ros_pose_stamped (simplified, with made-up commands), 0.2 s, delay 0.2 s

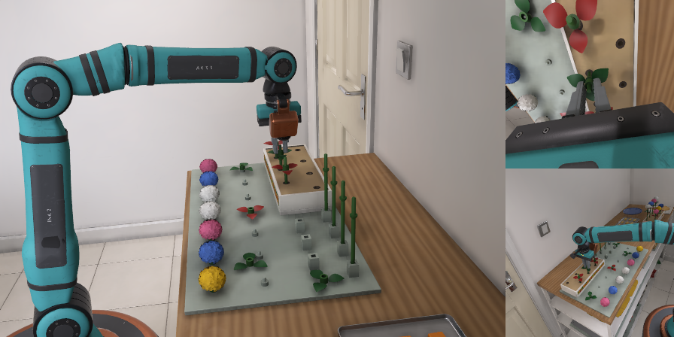R 658 195 123, 0 0 -100, 100 7 0, 15. Camera 572 -1054 595, 1 92 -39, 100 -3 -7
pose: {position: {x: 0.6583, y: 0.1950, z: 0.1233}, orientation: {x: 0.683, y: 0.730, z: 0.001, w: 0.001}}
gripper: {position: 0.0151}

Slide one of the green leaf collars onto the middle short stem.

pose: {position: {x: 0.6582, y: 0.1946, z: 0.1162}, orientation: {x: 0.683, y: 0.730, z: 0.000, w: 0.001}}
gripper: {position: 0.0103}
